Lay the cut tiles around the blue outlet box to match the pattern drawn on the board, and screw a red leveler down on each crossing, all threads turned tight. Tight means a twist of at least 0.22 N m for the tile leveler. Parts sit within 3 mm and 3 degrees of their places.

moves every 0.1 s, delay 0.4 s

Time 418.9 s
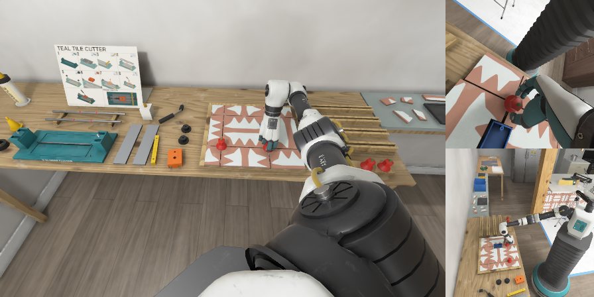C550 R550661395503596527488527405040t515519625i524574626m506574625r490540566l478539559e557590331 E460550

R500498498t500502499i500499499m500499499
Rt501513496i499494498m500494497r500500499l501500499
Rt502525491i498489496m500489495r500500497l501500497
Rt503531488i498485495m500485494
R499497498500498500500r500500497
R499497498500495500500r500500497l500500498
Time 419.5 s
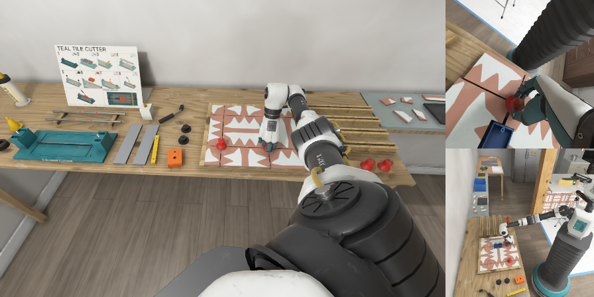C550 R549663395503596527488527405028t515526625i524568626m506569626r490540566l478539559e556590332 E460550

R500497498500494500500m499486495l500500498
R500497498501494500500r500500497l500501498
R500497498501494500500i498485496l501501498
R500497498501494500500r500501497l500501498
R500497498500494500500
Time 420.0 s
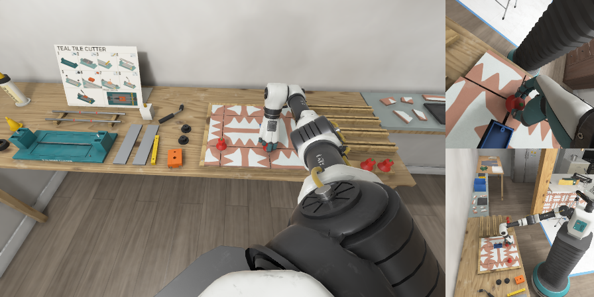C550 R549663394503596527491527404024t516528624i524567625m507568624r490540562l479539556e555590332 E460550

R500497498500493500500l500500498
R500497498500493500500t500529489r499501498l500501498
R501497497501493500500
R500497497501492500500
R500497497501492499500t498528489r500502499
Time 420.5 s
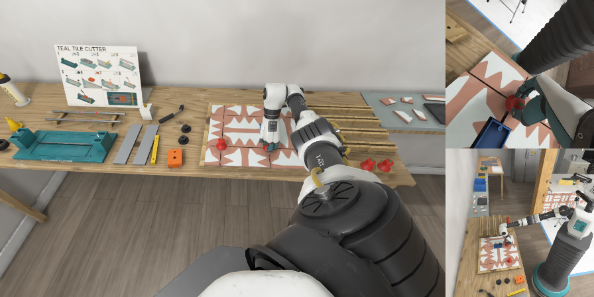C550 R549663395499596527501527404024t518528624i524567625m506567625r490541558l479541553e556591332 E460550

R500497498500492499500
R500498498500492500500
R500498498500492500500
R500497498501492500500t496528489i498488496m500489496
R500498498501492500500
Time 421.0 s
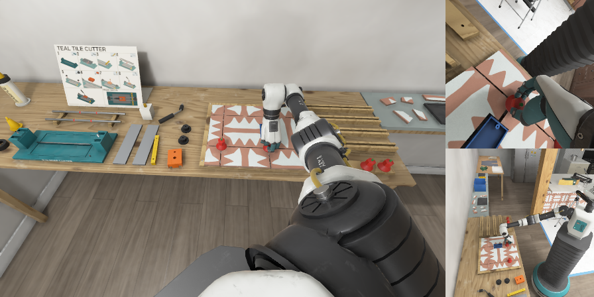C550 R549663394496596527513527405022t519529624i524566625m506566624r490542556l478542551e556591331 E460550

R500498498501491500500
R500498498501491500500t494528489
R500498498500491499500
R500497498500490499500t492528489
R500498498500489500500
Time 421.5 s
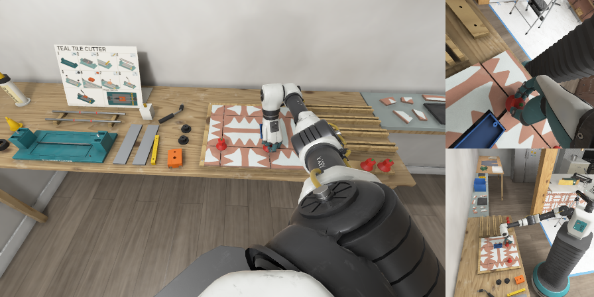C550 R550663395492596526526527407021t520529624i523565625m505565624r490543555l478542551e556592330 E460550

R500498497501488500500t490527489
R500498497501487500500
R500498498501485500500t488527488
R500498498500483500500
R500498498500479499500t485527488
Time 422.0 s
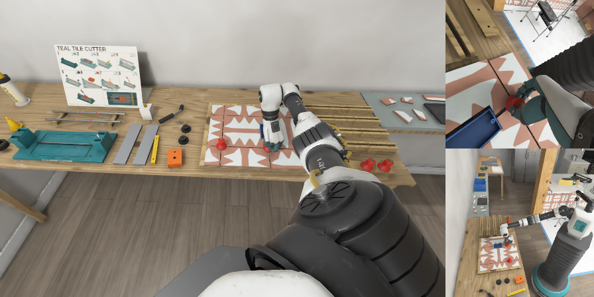C550 R550663395488596524540527412020t522530624i523564625m505565624r490543555l478542551e557593330 E460550

R500498498501473499500
R500498498501462500500
R500498498500450500500t492528488i499492497
R500497497499443500500
R500497497499441500500
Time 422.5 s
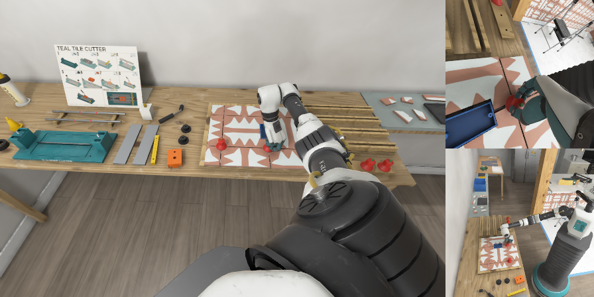C550 R550663395482596520561527426020t520530624i523564624m505565624r490543555l478542551e559594328 E460550

R500497497499441500500
R500497497500444500500t497521493i499495499m500490497
R501497496500463500500t498507498i500498499m500496499
R502498495500484501500t500499500i500501500m500501500
R503498496500496501500t499497500i500503500m500503500
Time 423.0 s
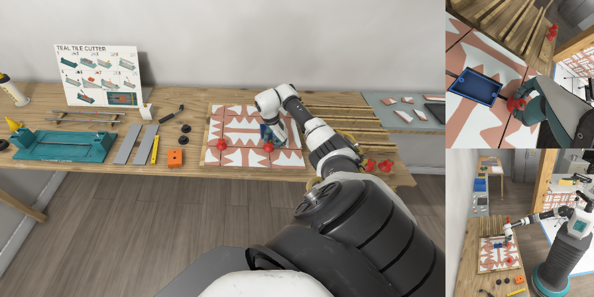C550 R550663395473596501596527494021t513529624i524562624m506567624r490543555l478542551e568596321 E460550

Rt498495500i499504500m500505500
Rt498489499i500511500m500510500r500498504l500498504
R500497498t499489500i499513501m500506501l500499503
R500491499500502500500t500493500i499510501r500498507l501498506
R499482499500505500500t501499500i500502500r500500504
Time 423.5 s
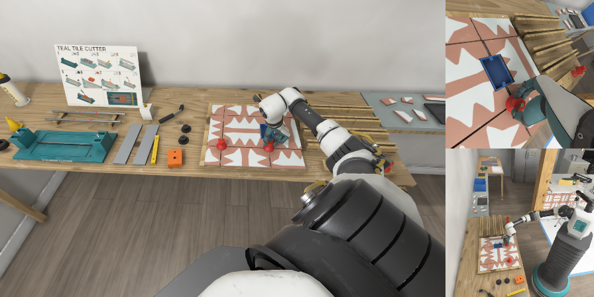C550 R550663395476596487585528544026t515526624i525565624m506569624r490543555l478542551e576593319 E460550

R499473499500509500500t501502500i500498500r500500502l500500503
R499468499500511500500r500500502l500500502
R499470499500511500500r500500502
R499476499500508500500
R500486499500505500500r500500502l501500501
